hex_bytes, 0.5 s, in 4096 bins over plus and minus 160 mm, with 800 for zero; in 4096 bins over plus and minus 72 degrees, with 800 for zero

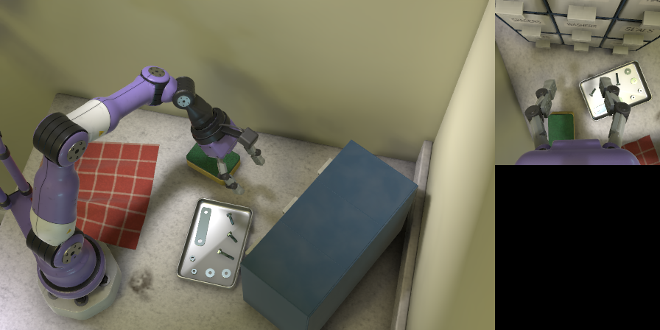R -27 1221 630, 49 82 -31, -53 0 -85, 58. Camera 2280, -2 88 47, 100 2 0

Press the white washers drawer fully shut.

7847DD6B08067C07FF000
